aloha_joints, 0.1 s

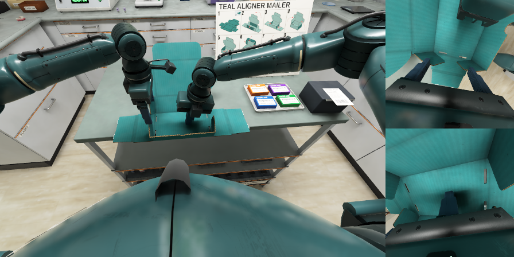R joints 97 22 -113 95 95 -55 69, 471 -24 896, 8 23 -97, 3 -97 -23, 0. L joints 84 30 -84 95 84 -94 -25, 476 102 964, 3 1 -100, -100 0 -3, 91. Torso joints 400. Base. Head -5 52. Camera 101 -7 1321, 62 -5 -79, -9 -100 0
[1.475, 0.515, -1.458, 1.661, 1.466, -1.636, -0.435, 0.83, 1.691, 0.386, -1.978, 1.649, 1.665, -0.960, 1.203, 0.00, 0.400, 0.000, 0.000, 0.000, -0.089, 0.907]

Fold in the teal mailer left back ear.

[1.463, 0.516, -1.462, 1.657, 1.461, -1.624, -0.440, 0.73, 1.669, 0.378, -1.991, 1.634, 1.655, -0.949, 1.197, 0.00, 0.398, 0.000, 0.000, 0.000, -0.088, 0.906]
